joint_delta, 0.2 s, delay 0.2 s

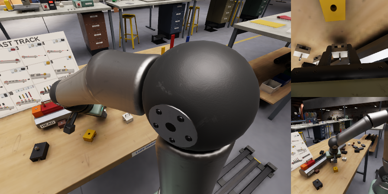R joints 5 0 29 122 -33 52 -94, 449 77 886, 34 -32 -89, 68 73 0, 37. Torso joints 309. Base. Head -30 41. Camera 6 108 1329, 66 -37 -66, -49 -87 0

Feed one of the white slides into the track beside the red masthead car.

R504494495455533664689490
